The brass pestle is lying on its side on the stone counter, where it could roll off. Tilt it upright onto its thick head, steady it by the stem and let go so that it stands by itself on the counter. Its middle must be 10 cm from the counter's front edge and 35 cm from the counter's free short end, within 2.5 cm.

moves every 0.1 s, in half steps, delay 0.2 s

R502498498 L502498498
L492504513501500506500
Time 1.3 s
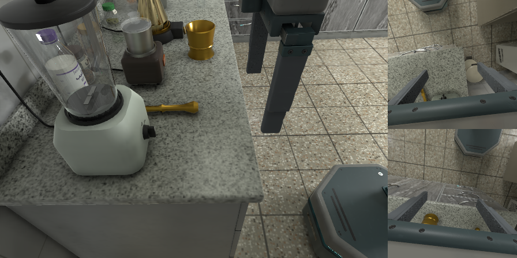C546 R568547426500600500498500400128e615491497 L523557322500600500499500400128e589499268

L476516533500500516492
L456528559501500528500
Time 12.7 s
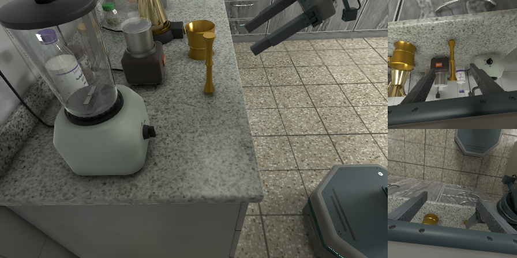C546 R568547426500600500498500400128e614491497 L532570393421561506499508400090e581514306

done
